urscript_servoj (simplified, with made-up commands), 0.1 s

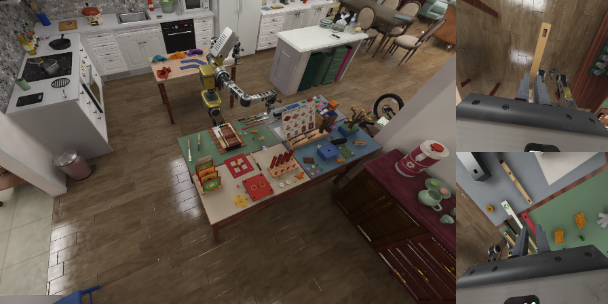R joints 93 81 -99 94 90 -85 24, 398 -472 172, 0 0 -100, -21 -98 0, 16. L joints 109 69 -94 123 103 -98 55, 350 271 283, 0 0 -100, 0 -100 0, 11. Torso joints 454. Base. Camera -501 -1649 1407, 23 55 -80, 94 -35 3
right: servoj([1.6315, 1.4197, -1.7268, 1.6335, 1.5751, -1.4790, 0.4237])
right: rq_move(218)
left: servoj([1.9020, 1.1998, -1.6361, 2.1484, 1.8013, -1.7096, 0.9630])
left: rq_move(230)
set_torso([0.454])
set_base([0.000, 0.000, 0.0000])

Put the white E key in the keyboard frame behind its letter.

left: rq_move(255)
set_base([0.064, 0.001, 0.0230])
